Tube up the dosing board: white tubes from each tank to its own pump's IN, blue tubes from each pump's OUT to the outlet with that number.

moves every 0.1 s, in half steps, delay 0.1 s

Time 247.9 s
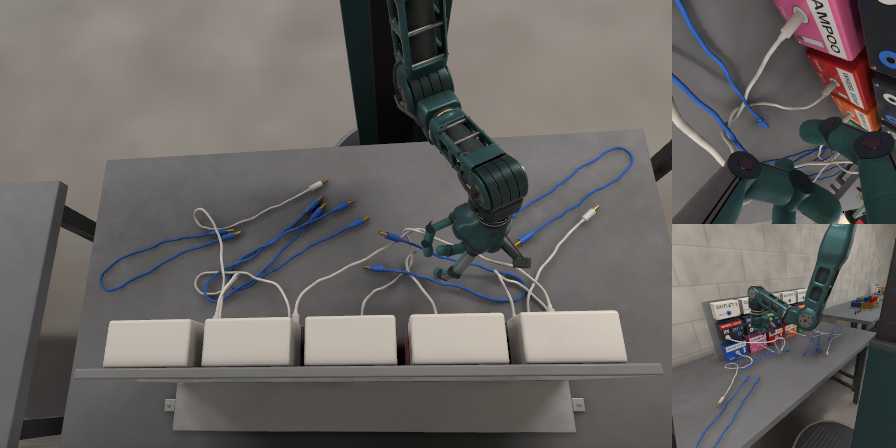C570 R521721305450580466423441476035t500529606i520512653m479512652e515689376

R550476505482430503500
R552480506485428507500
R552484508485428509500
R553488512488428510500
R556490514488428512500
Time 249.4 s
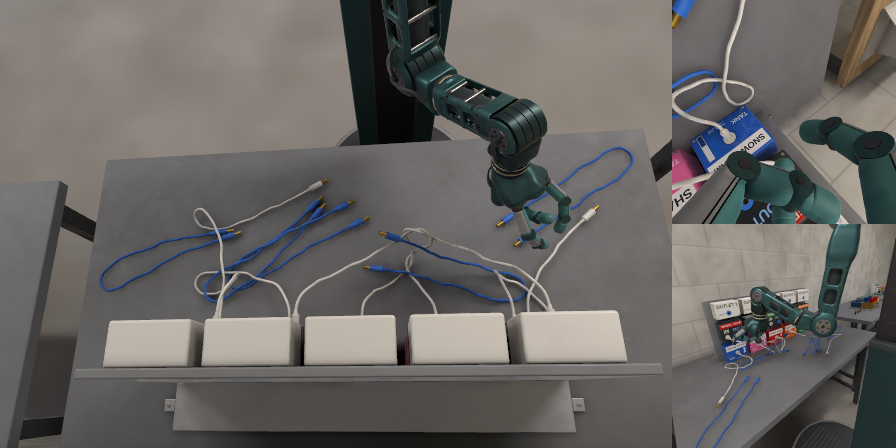C570 R567716315552565445550424457035t500529606i520512653m479512652e512692390

R561518523501428514500
R562518525501428514500
R560522527503428514500
R560524527503426514500
R560528527503426514500
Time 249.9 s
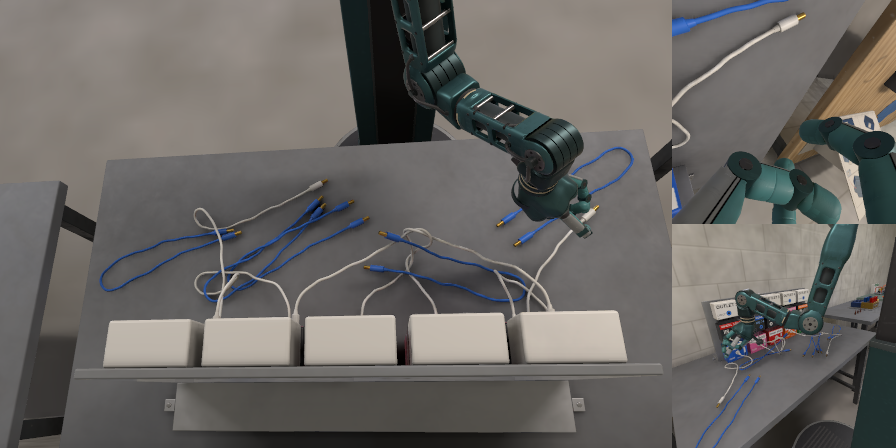C570 R585722324566574490575434504035t500529606i520512653m479512652e522689379

R558532530505428513500
R557536530505432513500
R550542527505436513500
R541544525504446511500
R532546520503458507500
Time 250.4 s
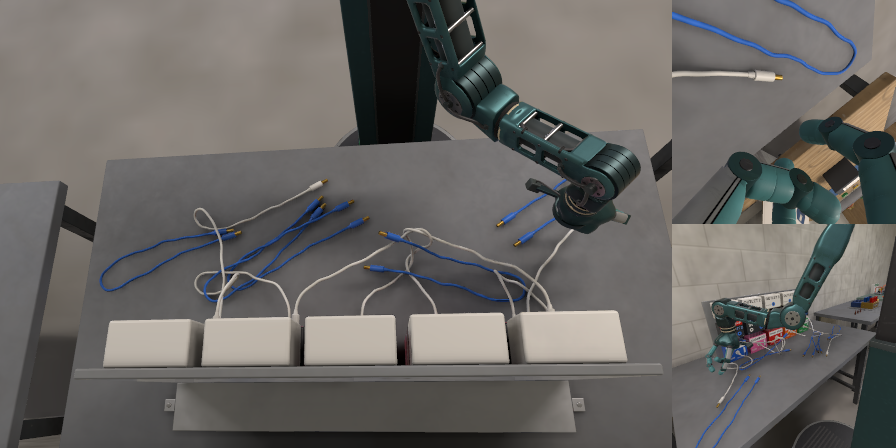C570 R598732332551581530568441544034t500529606i520512653m479512652e535682370

R521546514503472504500
R512546508500484502500
R505544503500494502500
R500538500
R498524500
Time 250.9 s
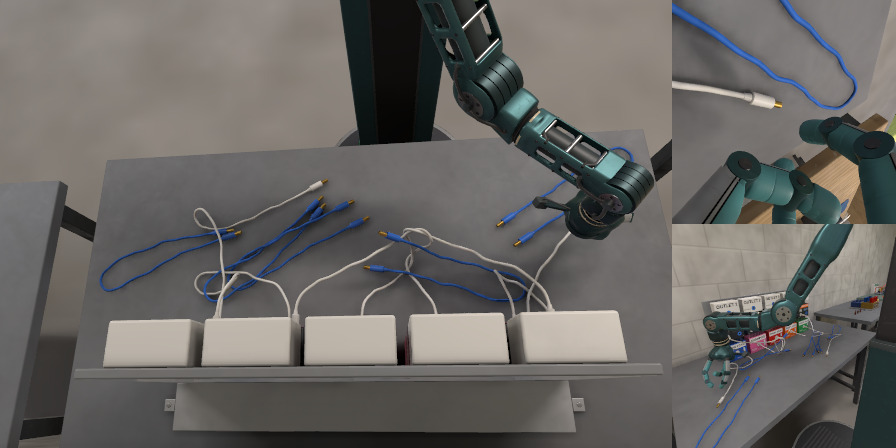C570 R601744334544581538562442553034t500529607i520512653m479512652e540679367

R500508500
hold
hold
R498518500503500495500
R498540502506500491500
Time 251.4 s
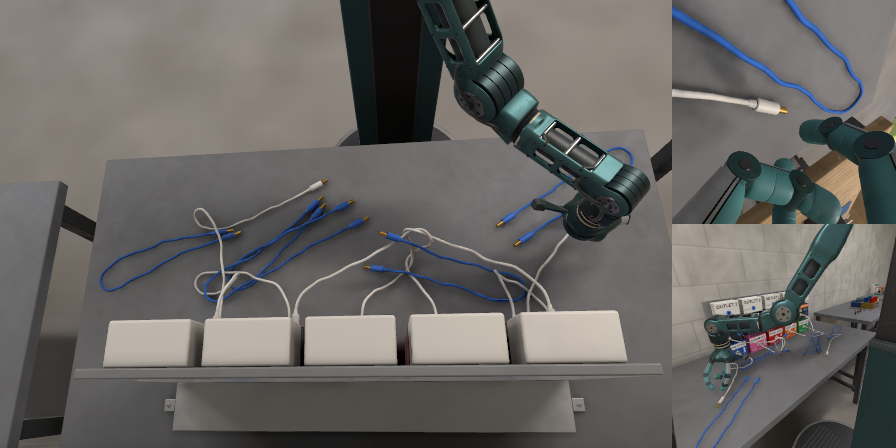C570 R601746334545581538562441552035t500530606i520512653m479512652e540679367

R496552501506502491500
R497550496505504493500
R499542496
R500532500
R500522500
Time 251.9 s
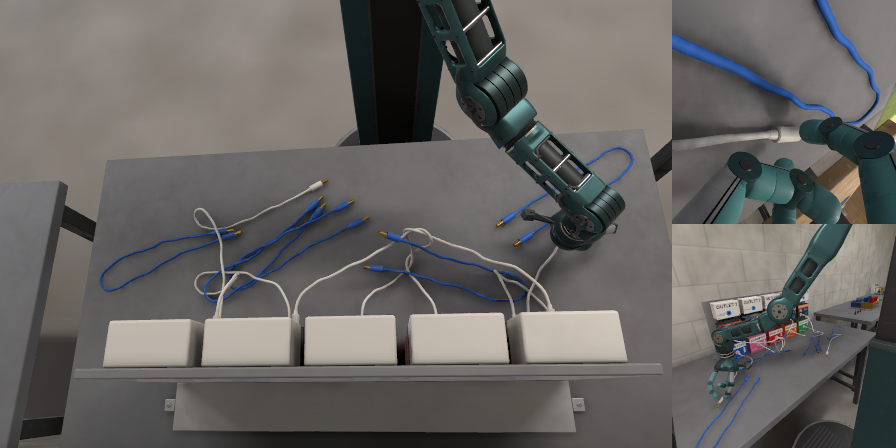C570 R601758334550577541559436549035t500529606i520512653m479512652e541676363

R500516502
hold
R500504500
hold
hold
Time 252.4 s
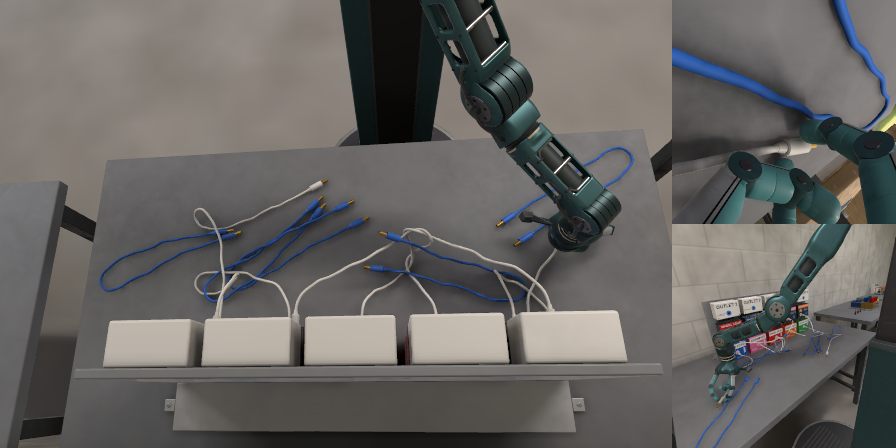C570 R601760335550577540559436549034t500529607i520512653m479512652e542675363

R500498500i497498500m508495500
Ri482489494m518490495
Ri482489494m518489494
Ri484491494m519489491
Ri481489490m521488488
Ri480489489
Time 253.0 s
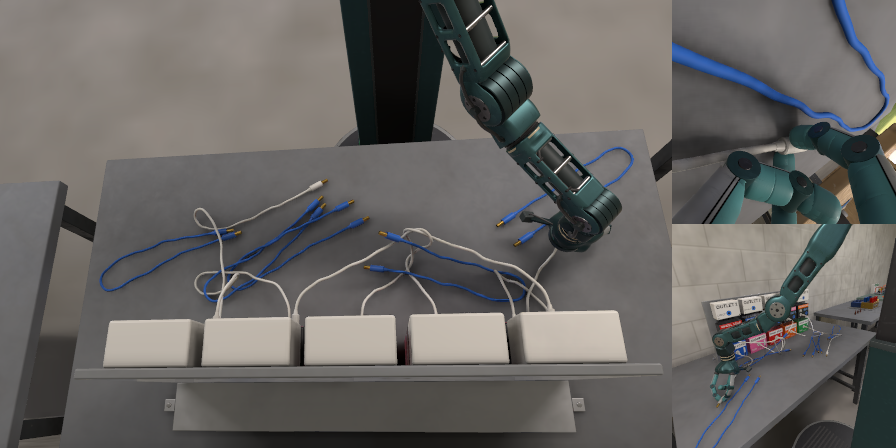C570 R601759334550577540559436549021t500529607i512507652m489507652e542675363

hold
hold
hold
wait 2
R498490502
R498472502
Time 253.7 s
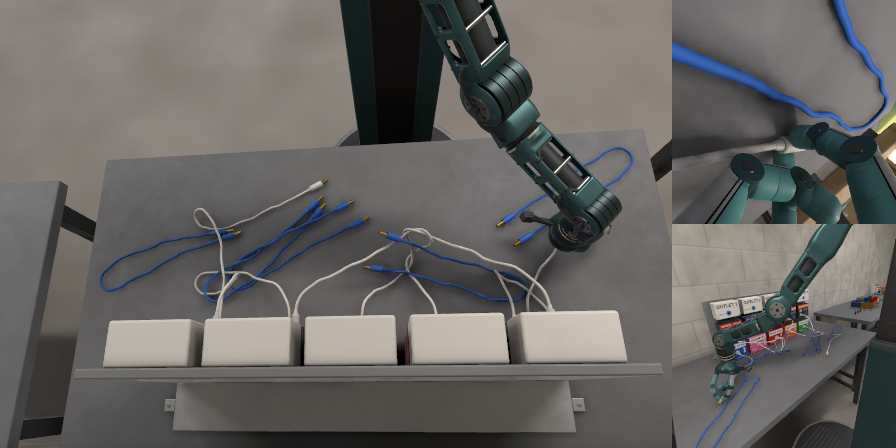C570 R601759334550577540559436549020t500529606i511507652m490506652e541676363

R500446500
R498432500
R500430500
R498446502
R500470502
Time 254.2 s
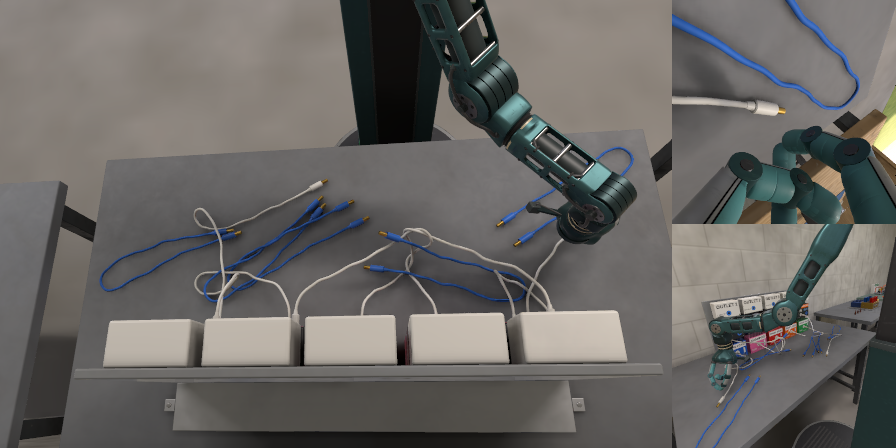C570 R601744335550577540559436549011t500529607i506504650m495503649e537680367

hold
hold
hold
Ri505503502m493504503
Ri514508502m484509503
hold
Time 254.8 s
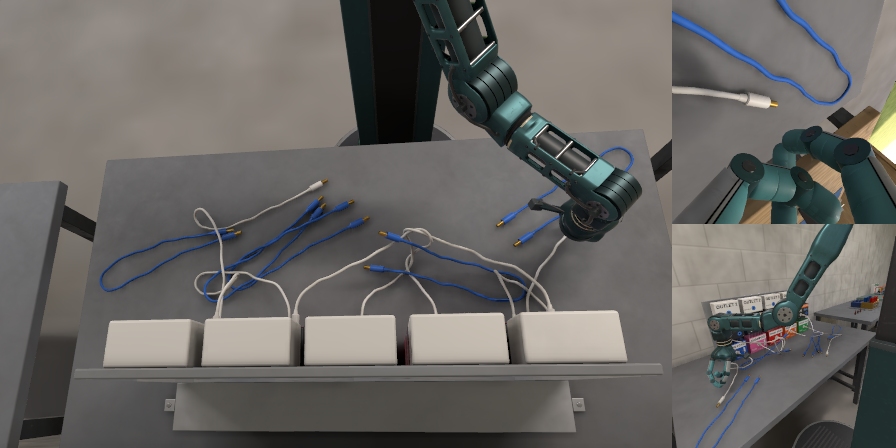C570 R601742335549577540559436549015t500529606i509505651m493504650e537680367

hold
hold
hold
hold
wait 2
R500518502498498502500
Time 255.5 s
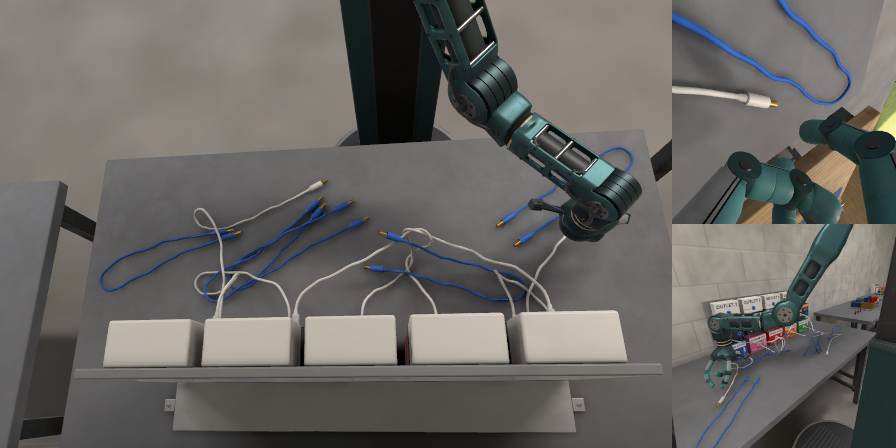C570 R601742335550577540559436549034t500529606i520512652m480512652e537680367

R500536502496498503500
R498548500498502502500
R495552497500504500500
R497548494502504498500
R497540496
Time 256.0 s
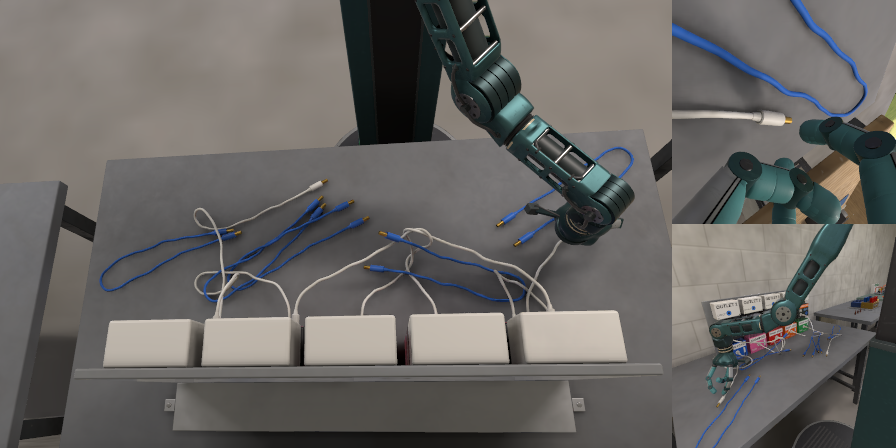C570 R601753335549578540560437549034t500529607i520512652m480512652e539678365

R500530498
R500524500
R500516500
R500512500
hold
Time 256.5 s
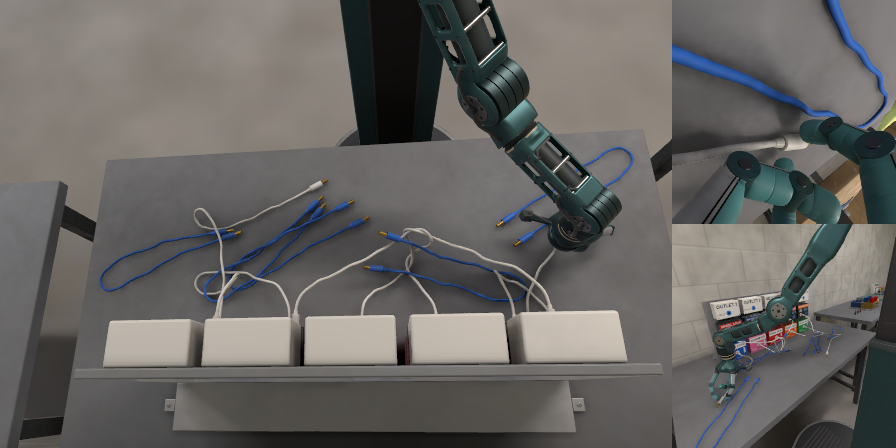C570 R601759334550577540560436548034t500529607i520512652m480512652e541676363

hold
R500500500
hold
Ri491495500m509495500
Ri482490495m518490495
Ri482489494m518489494
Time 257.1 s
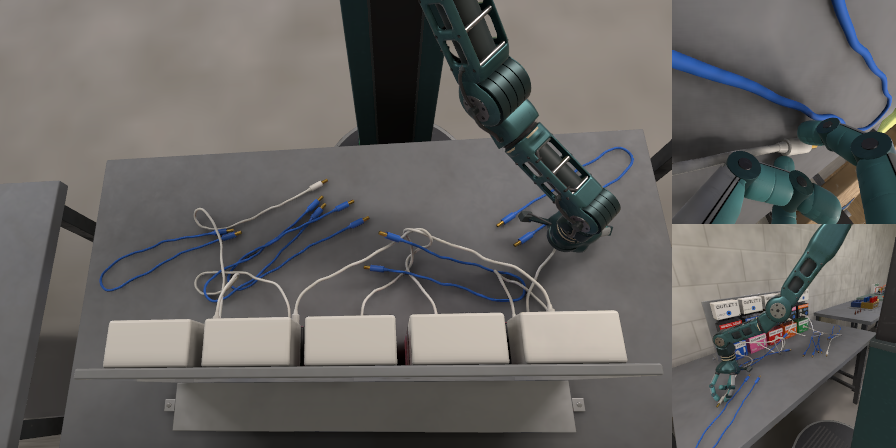C570 R601760334550577540560436548024t500529606i514508652m487508652e541676363

Ri480488490m519489490
Ri478487486m521488487
hold
hold
hold
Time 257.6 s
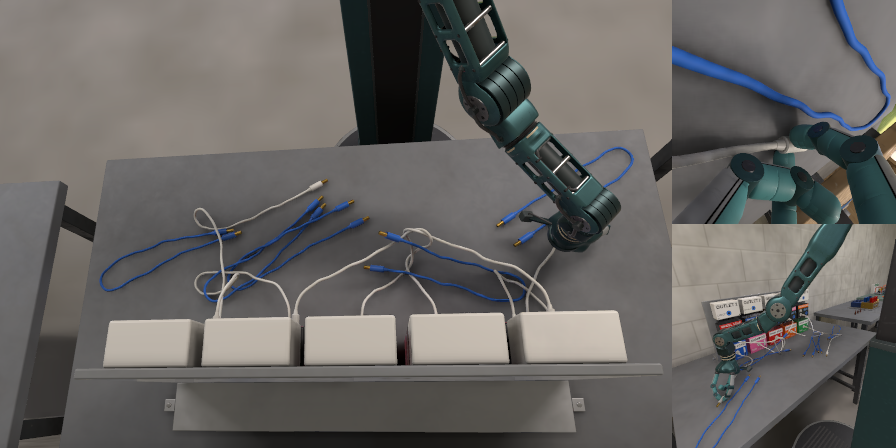C570 R601759334550577540560436549021t500529606i512507652m489506652e541676363

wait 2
R498488500
R498470500
R500444500
R500428502
R498432502
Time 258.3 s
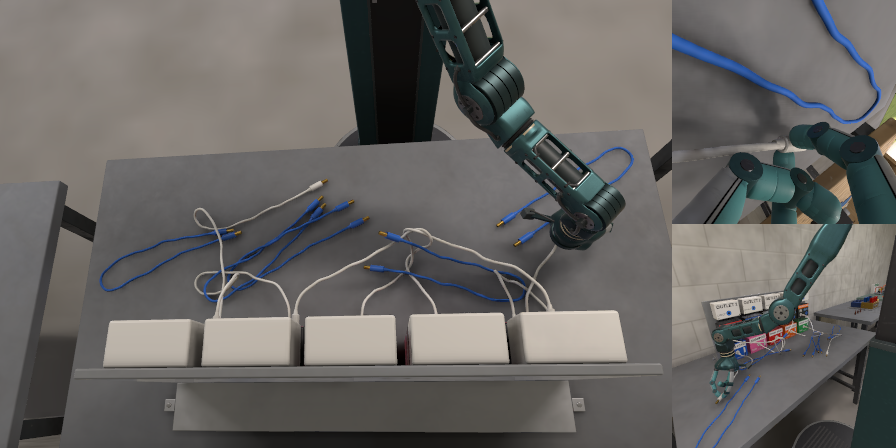C570 R601751334550577539560437548021t500529606i512507652m489506652e538679367

R498448502
R500470500
hold
hold
hold
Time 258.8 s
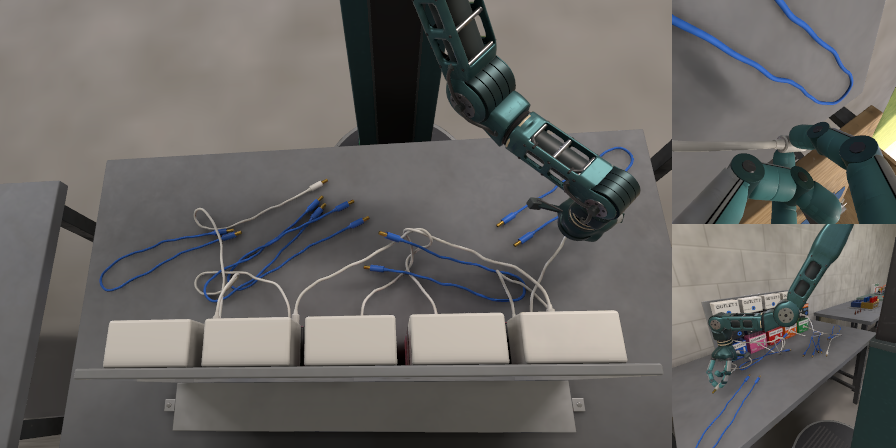C570 R600742334550577539560437548021t500529606i512507652m489506652e537680368

R489488494496504501500
R475476486494508501500
R459466479490514502500
R449458475488520502500
R438452471486528503500
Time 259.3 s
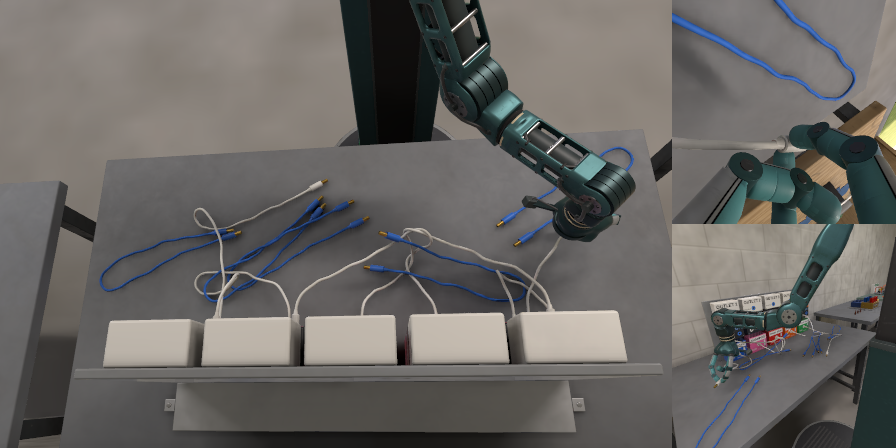C570 R595737331552580531564440547021t500529606i512507652m489506652e531684371

R429448467486532499500
R416446463485540495500
R405446459484548493500
R396448454486554488500
R391452453489560484500
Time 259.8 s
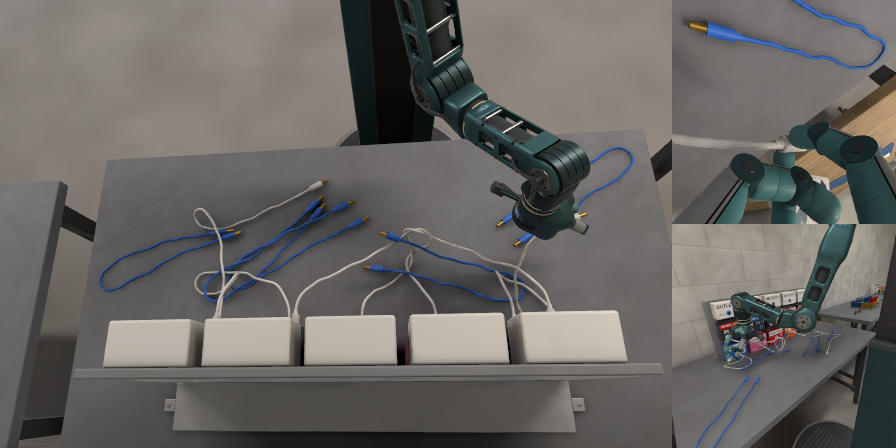C570 R576725322559581504575443533021t500529606i512507652m489506652e521688377

R385460452492564481500
R386470454498566478500
R388482456501568475500
R393494459505568473500
R398508464509566472500
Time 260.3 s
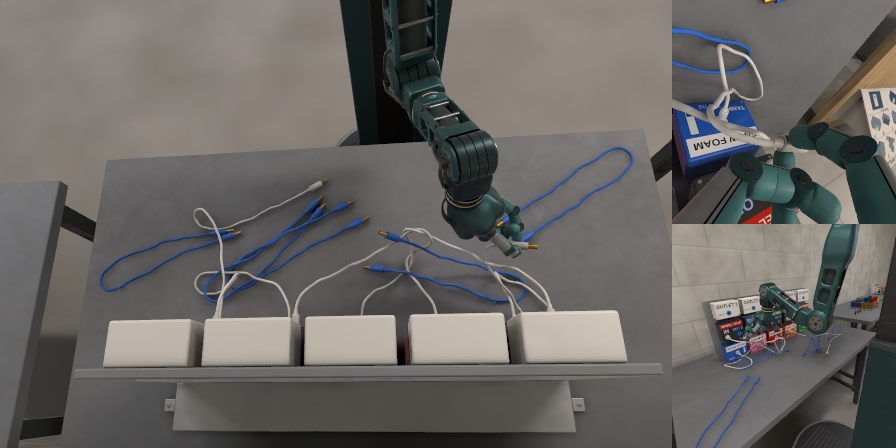C570 R547715309563569465571430492020t500529606i512507652m489506652e509692386

R405518471513564469500
R417528479514560469500
R430532485515554471500
R445532490514546475500
R457530496512538477500
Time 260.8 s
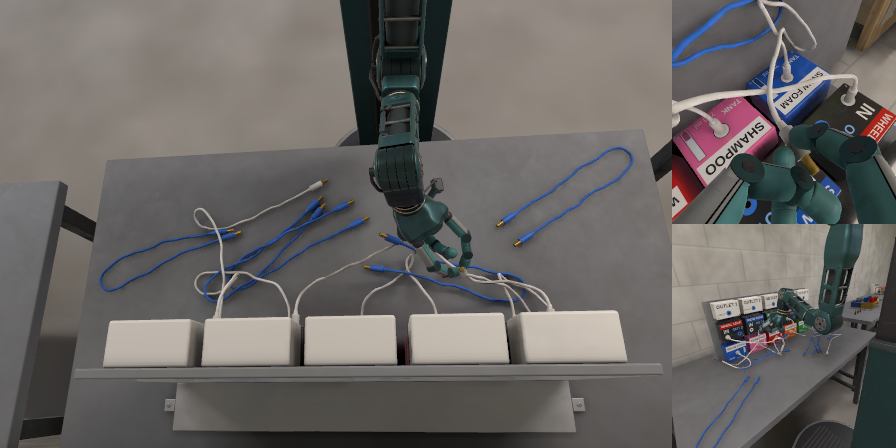C570 R522720301552558437531419451020t500529606i512507652m490506652e505692391

R467526500509530482500
R476520501506524487500
R486512499
R494504499502504498500
hold
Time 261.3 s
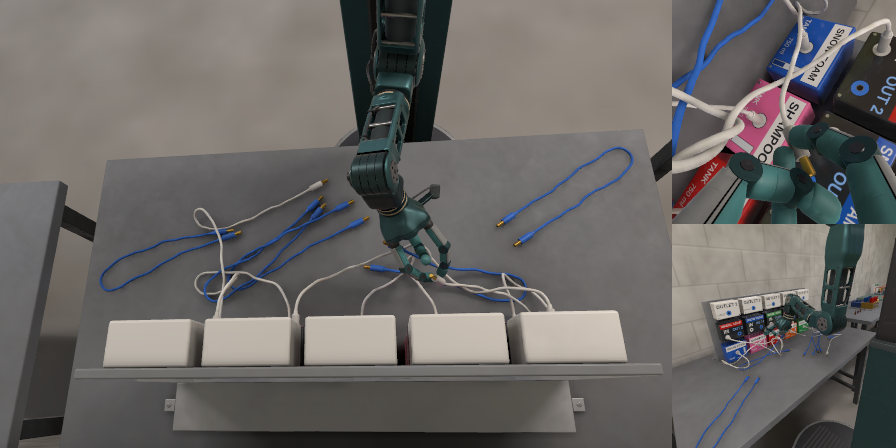C570 R516725300546555430509419442019t500529606i512507652m491505652e504693393

R500500500
hold
R500496500
R500482500e500482500
R500468500e500466500
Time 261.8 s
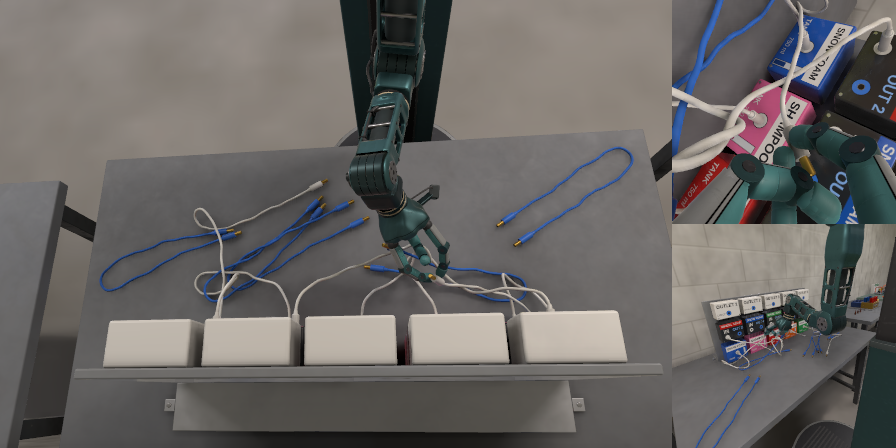C570 R516725300546555430509419442014t500529606i508505651m494504650e504692393

R500462500e500458500
R500472500e500468500
R502484500e500482500
hold
R500500500
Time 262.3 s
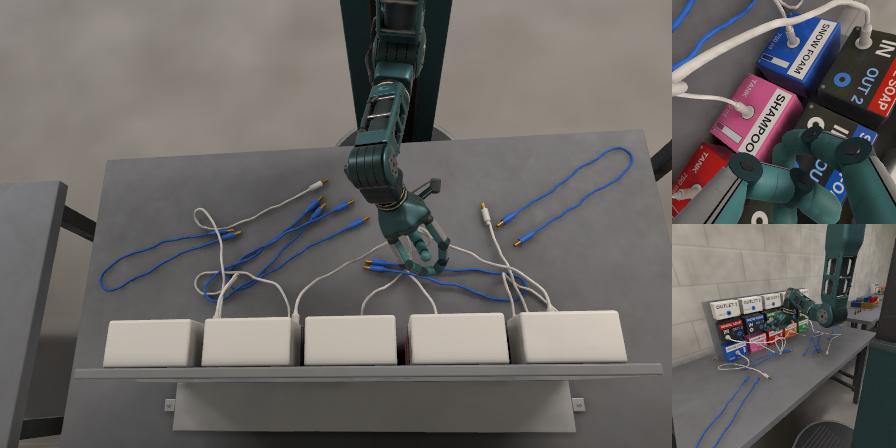C570 R516718300546555431509419442011t500529606i507504650m496502649e504685393

hold
hold
hold
R502500500 B495500510
B487500527
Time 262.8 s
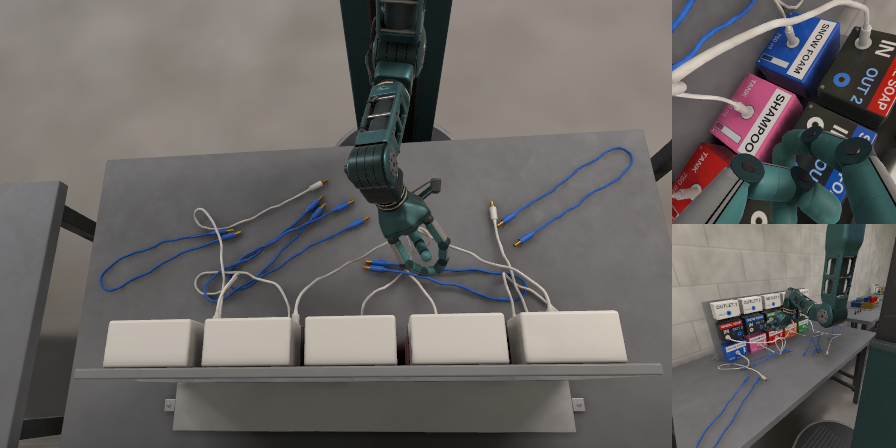C570 R516718301546556431510419442011t500529606i507504650m496502649e504685394

R503498504 B478499547
R503496508 B473499559
B471498564
B473498560
B477499549
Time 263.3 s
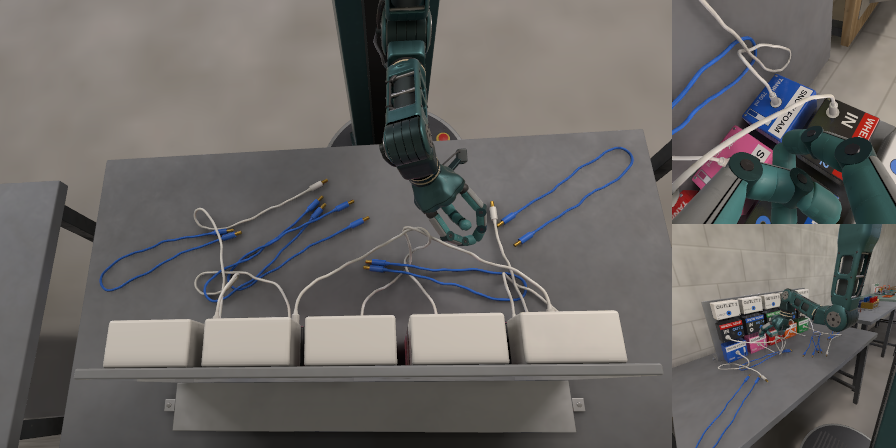C570 R539718319559555441521419445011t500529607i507504650m496502649e508685407

B485499530
hold
R498502496
hold
hold
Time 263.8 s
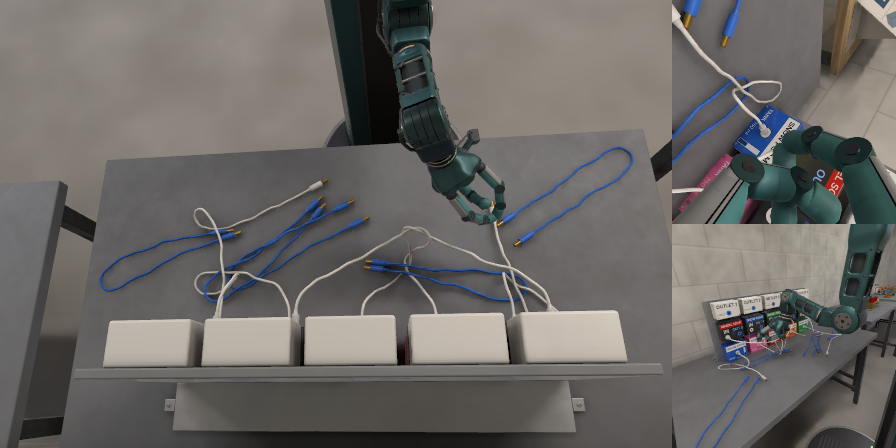C570 R544718324562555444524419446011t500529606i507504650m496502649e509685411

hold
hold
R483496491506512496500
R464494475513524491500
R443490460519536487500
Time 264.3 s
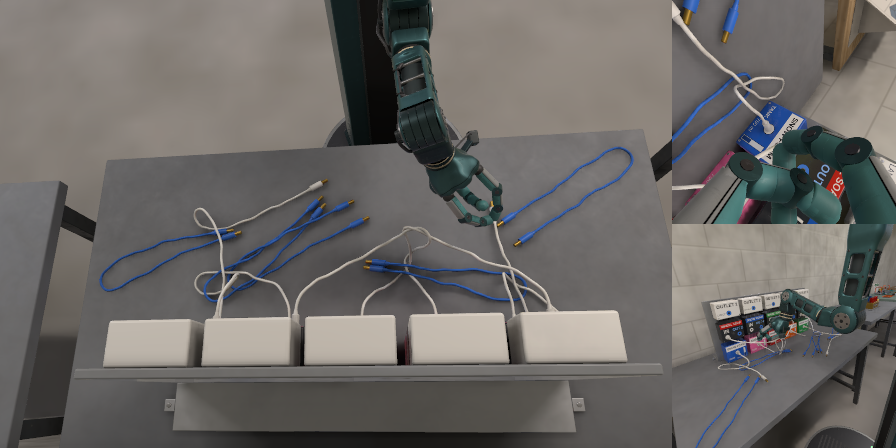C570 R541718323560556443519420443011t500529606i507504650m496502649e509685411

R431490453523542484500
R424494446527546482500
R424498442531546482500
R438502441531540486500
R456504443529530490500
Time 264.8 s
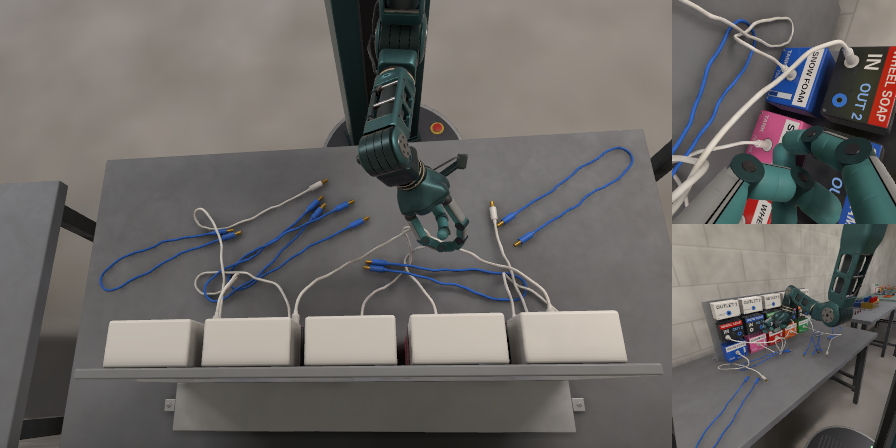C570 R522716308544564437480438424011t500529606i507504650m496502649e504682395

R478506450523520494500
R491504457514512495500
R507504464
R512504471
R509502483
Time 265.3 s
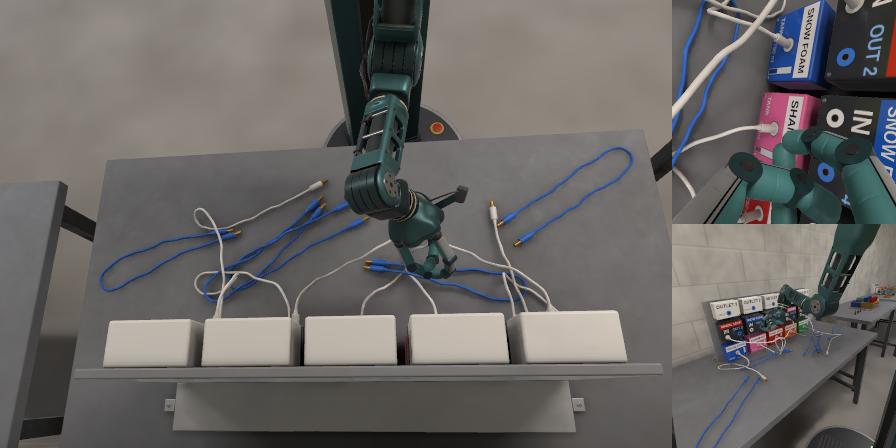C570 R520718297541569440470448420011t500529607i507504650m496502649e502677382

R504500494
hold
hold
Ri505503502m493504503
Ri514508503m484509504
hold
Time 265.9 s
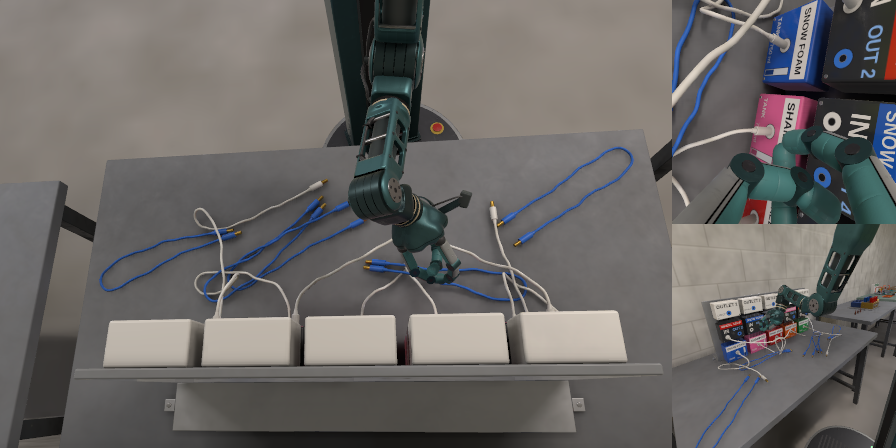C570 R520718297540569440470448420015t500529606i509505650m493504650e502677382

hold
hold
hold
hold
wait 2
R507500509494486504500
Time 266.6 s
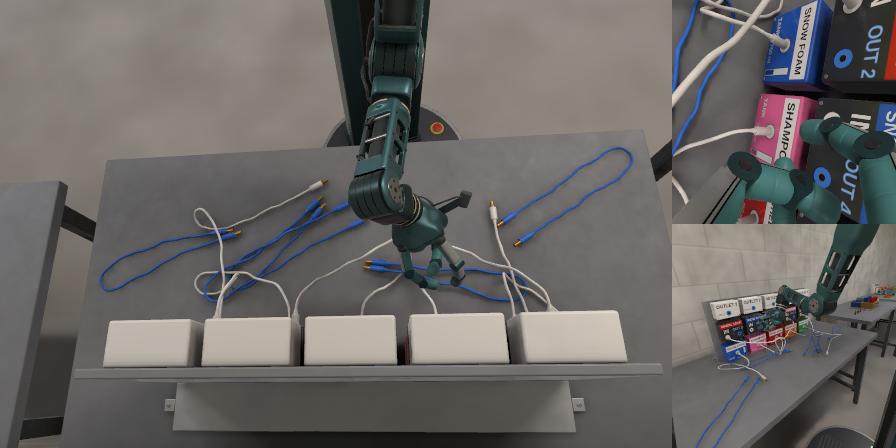C570 R520718297540569440470448420034t500529606i520512653m480512653e502677382

R515498521485472507500
R524498534477456510500
R527496544471446512500
R530496550469438514500
R532496552469436516500
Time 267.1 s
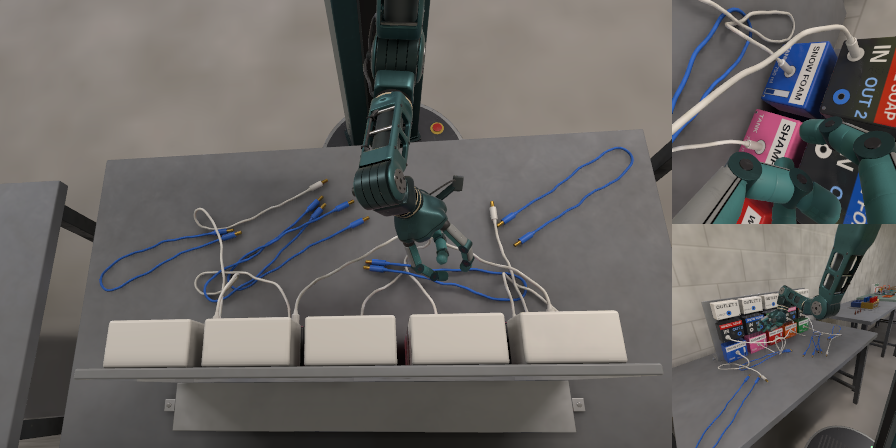C570 R525717303553564444497435424034t500529607i520512653m480512653e504679387

R532494550471434516500
R532494550473432518500
R530496550475432518500
R531496548475432516500
R531494548477430516500
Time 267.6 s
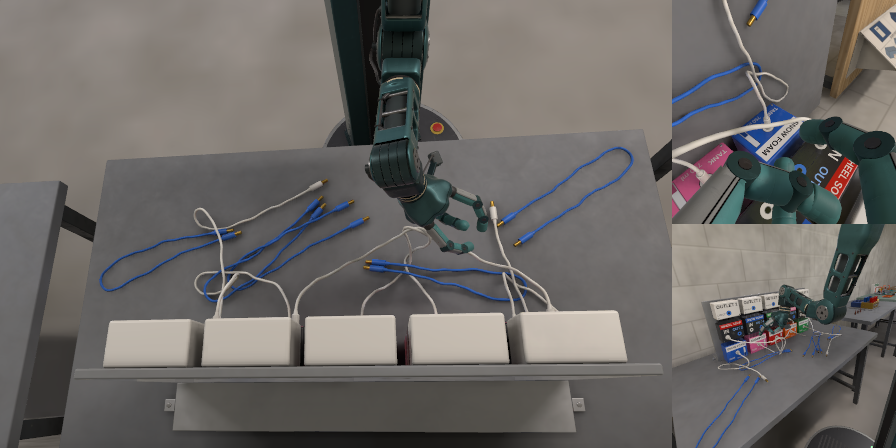C570 R534716318572561468548422460034t500529607i520512653m480512653e507682394

R531496548479430517500
R531496548481430517500
R531498546483430517500
R529498544485430517500
R529500544485428515500
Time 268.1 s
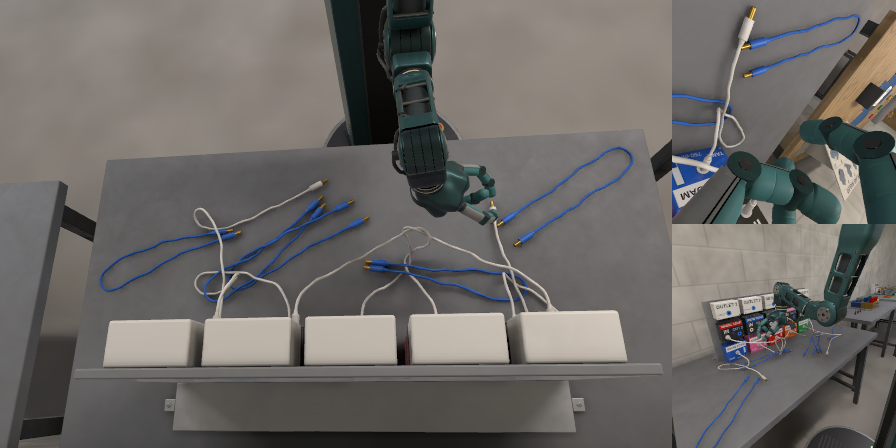C570 R542715331572570503569428512034t500529606i520512653m480512653e510682395

R527502544487428515500
R527504542487428515500
R525506540489428513500
R527508540491428513500
R525512540493428514500
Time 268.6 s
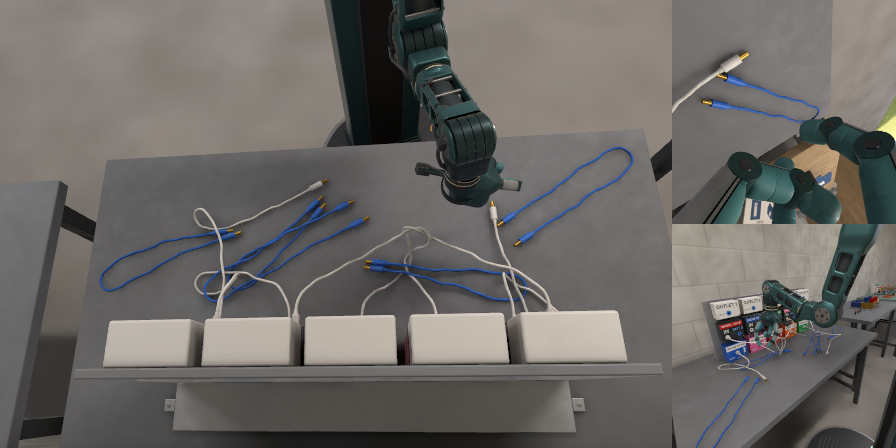C570 R548716342552579532556440557034t500529606i520512653m480512653e514682395

R525518538493426514500
R526528534495426514500
R524540530497430512500
R521564522499436512500
R517588509499448510500
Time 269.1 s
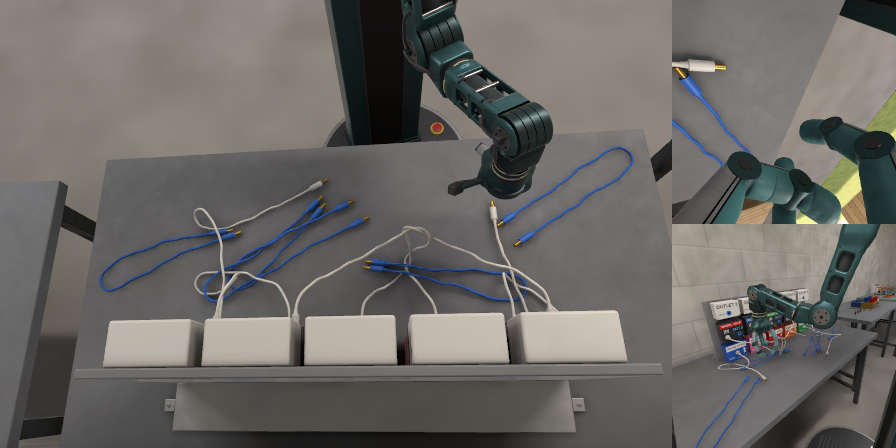C570 R553723352514585550516448584034t500529607i520512653m480512653e520681395

R509596487
R500590466498500498500
R497568452
R500544446498506498500
R500524448
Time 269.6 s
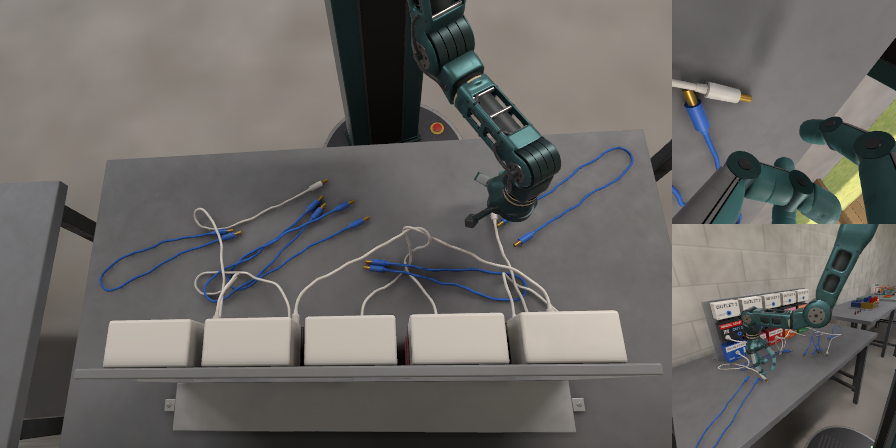C570 R555745346500586552500448586034t500529606i520512653m480512653e524678388

R499514456
R501508464498500500500
R500504474498498500500
R499502486
hold
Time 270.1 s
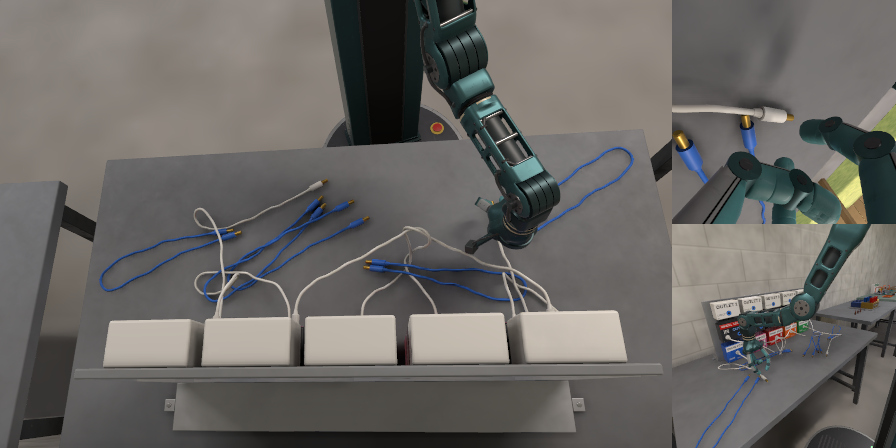C570 R555748337500586551500449586034t500529606i520512653m480512653e527674380

hold
hold
R496518500506500500500
R492536499510500501500
R492540497
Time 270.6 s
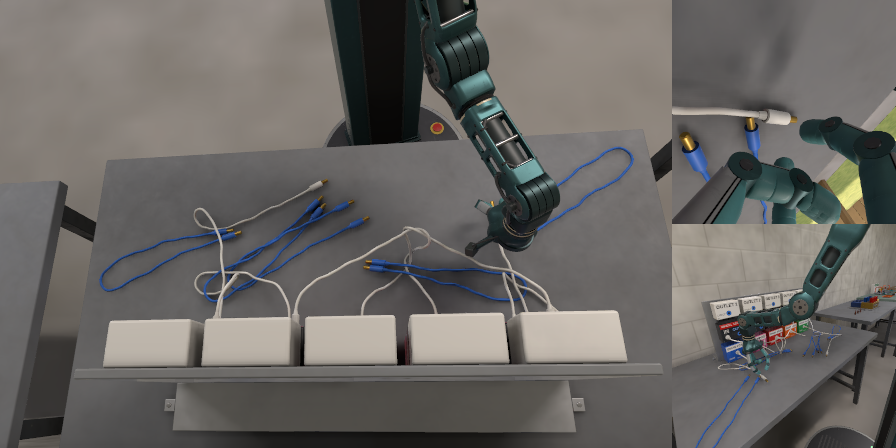C570 R554751337500585553500447585034t500529606i520512653m480512653e528672376

R496532498
R500526500
R502524502
R504518502
R506510500
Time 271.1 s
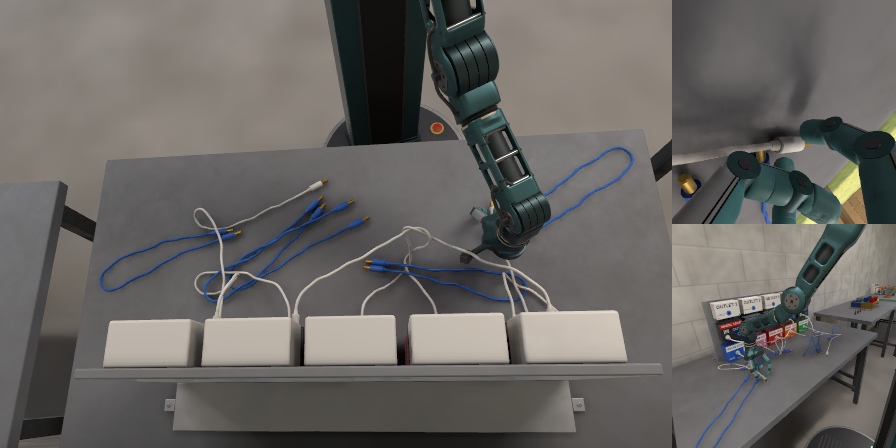C570 R554759337500584555500445584034t500529607i520512653m480512653e530669372

hold
hold
hold
hold
hold
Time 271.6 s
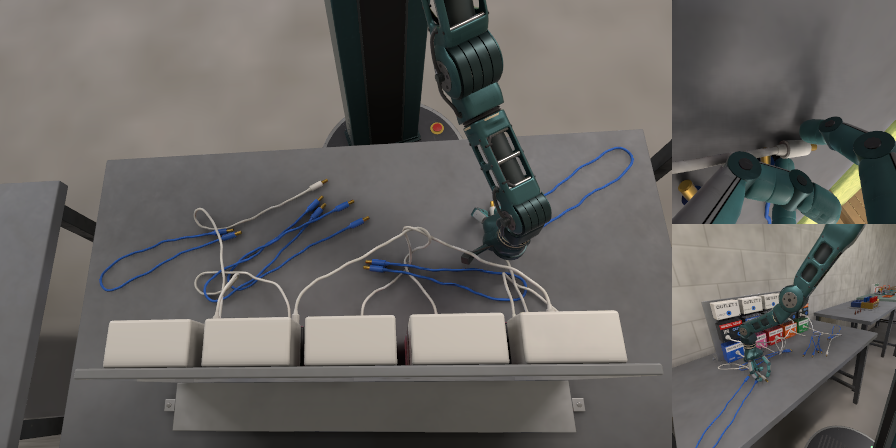C570 R554759336500584555500445584034t500529606i520512653m480512653e530668371

Ri495497500m505497500
Ri489494497m511494497
Ri489493497m511493497
Ri488493495m512493495
Ri488493495m513493494
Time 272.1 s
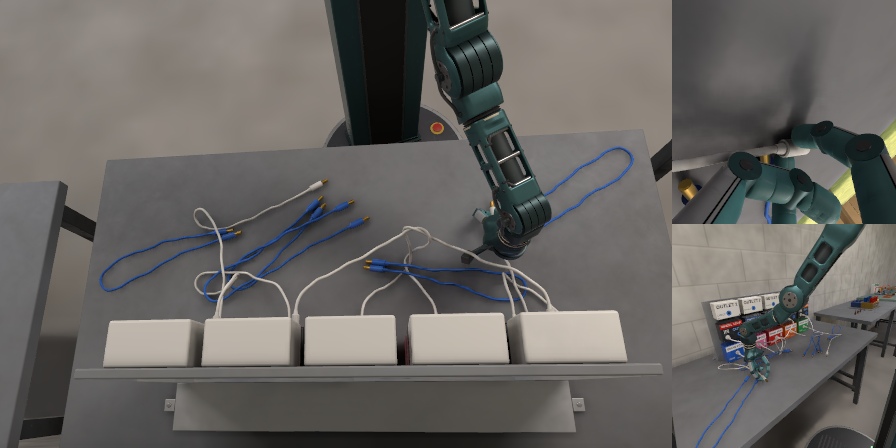C570 R554759336500584555500445584024t500529606i513508651m487508652e530668371

Ri488493494m513493493
hold
hold
hold
R500490498
R500478498
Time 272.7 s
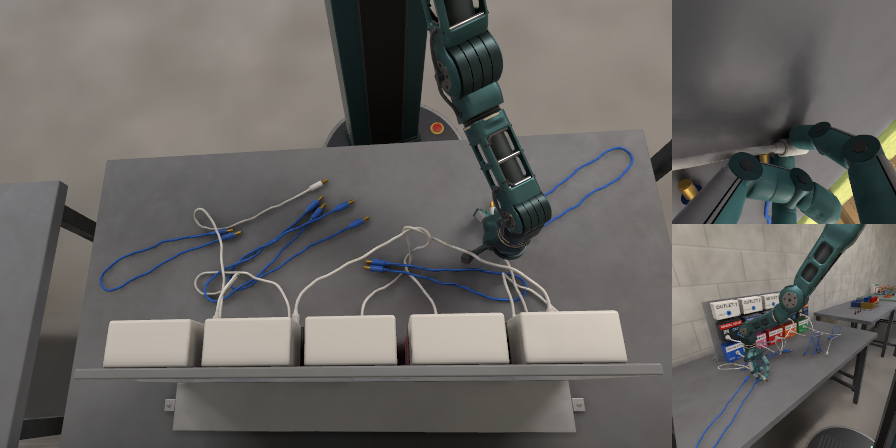C570 R554759336500584555500445584022t500529606i512507652m487507652e530668371

R500472500
R500476502
R500486502
R500494500
hold
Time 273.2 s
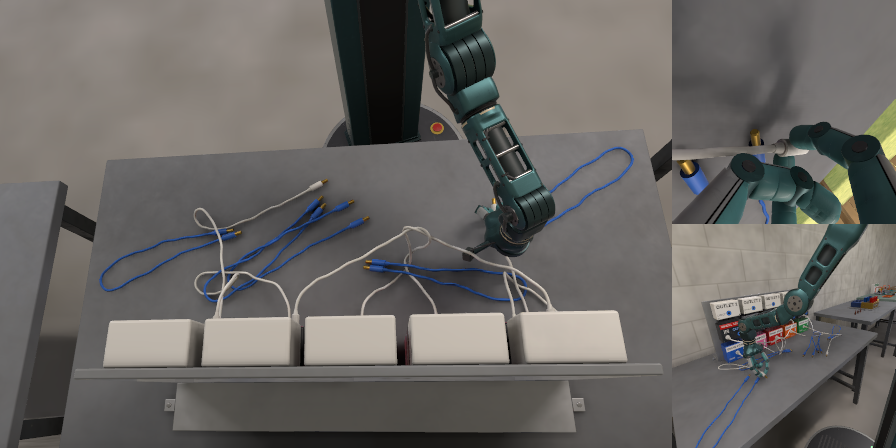C570 R554754336500584555500445584022t500529606i512507652m487507652e528671375

hold
R502502528506492500500
R502502558510486501500
R498496578510488501500
R495484576510496501500
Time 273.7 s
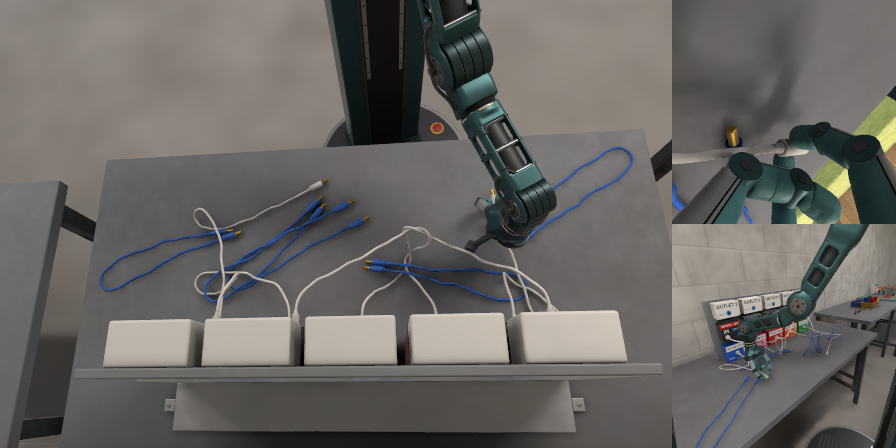C570 R554754346496581558495441581022t500529606i512507652m487507652e527675382

R490472561508512501500
R485460543504530500500
R480452527502548498500
R475448512502560498500
R472448498502570496500
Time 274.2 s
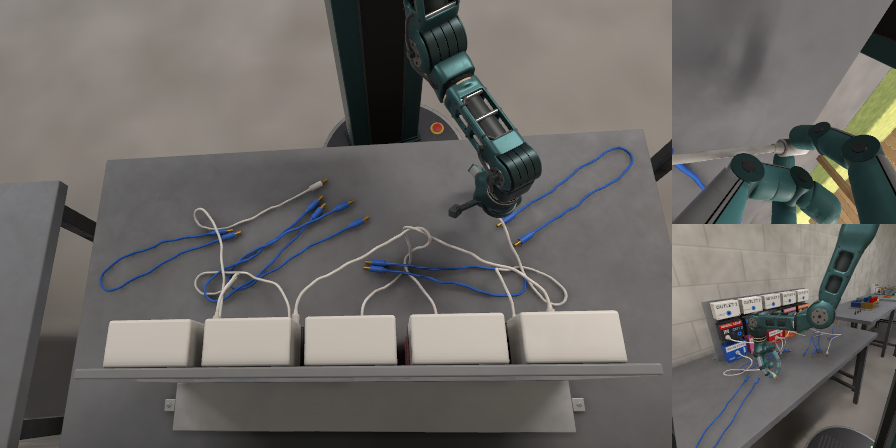C570 R551745356511579560513439578022t500529606i512507652m487507652e520681394

R471452486502574496500
R472458478502574494500
R472460472502574494500
R472462470504574494500
R472462466505574492500
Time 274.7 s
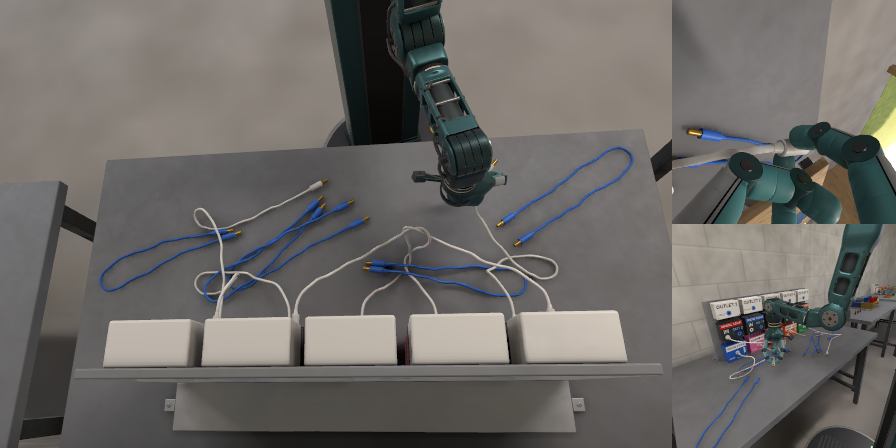C570 R544732350553576537559436549022t500529606i512507652m487507652e512684402

R472464466505572490500
R473466462507572490500
R471468458507574488500
R471468456509574487500
R471470454509572487500
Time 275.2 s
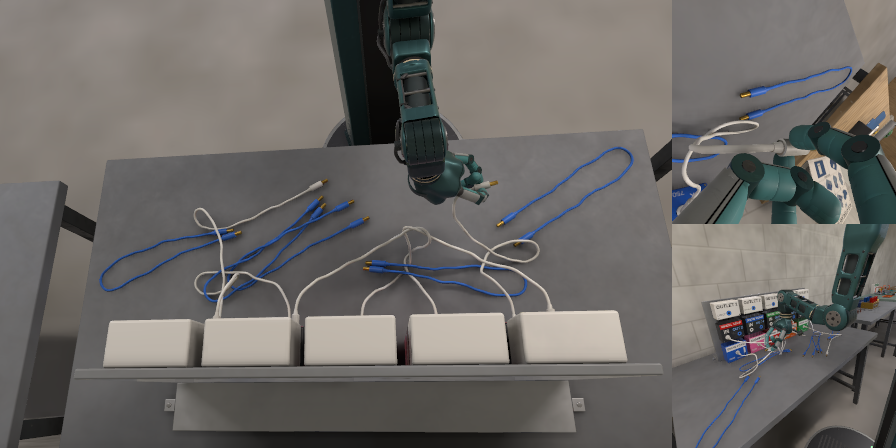C570 R538724340571570503570429507022t500529606i512507652m487507652e509684404

R472472450511572487500
R472476446513572483500
R472480444513572481500
R472486442515570481500
R472490440520568479500
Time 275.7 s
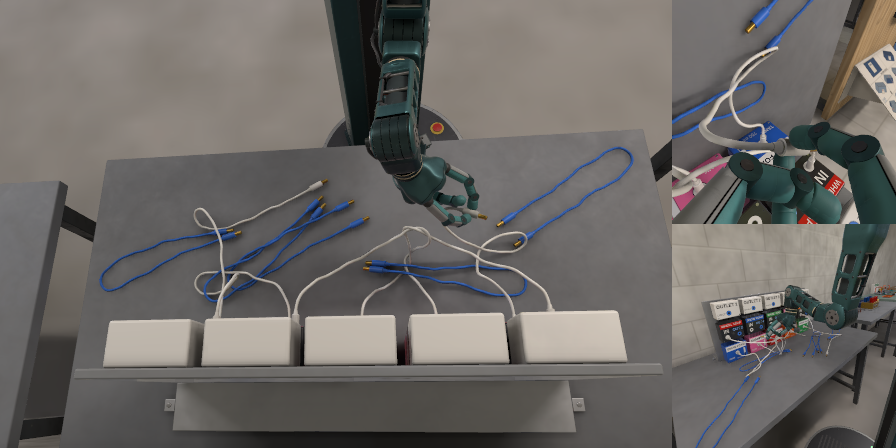C570 R531717326570561463547422459022t500529606i512507652m487507652e507684403

R475494436524568480500
R477500432528566480500
R479504426534564480500
R484508423537562481500
R490510423537554483500
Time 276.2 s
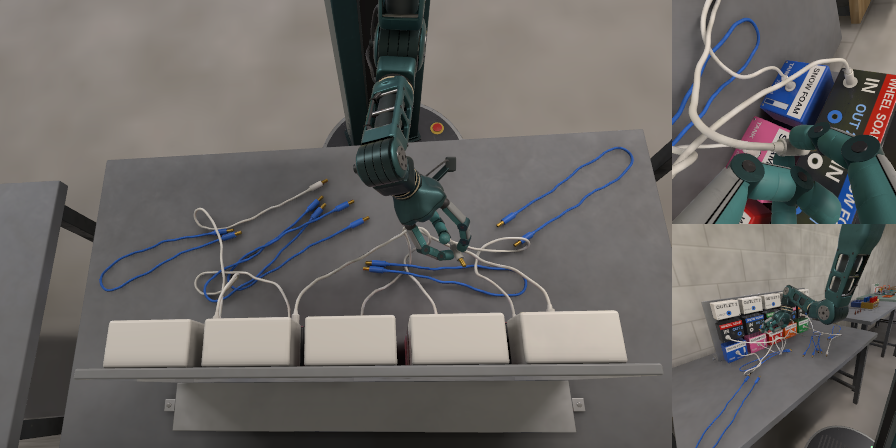C570 R524717305550564441494435424022t500529606i512507652m487507652e504680390

R497512428533544488500
R505510436523530494500
R512508447512516497500
R515506459
R514504469
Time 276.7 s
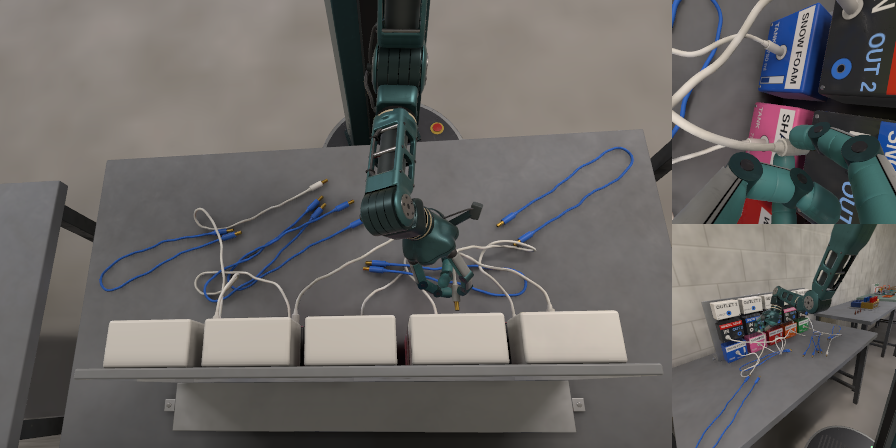C570 R525720290541571443471450418022t500529606i512507652m487507652e504673374

R509502485
R504500494
hold
hold
hold
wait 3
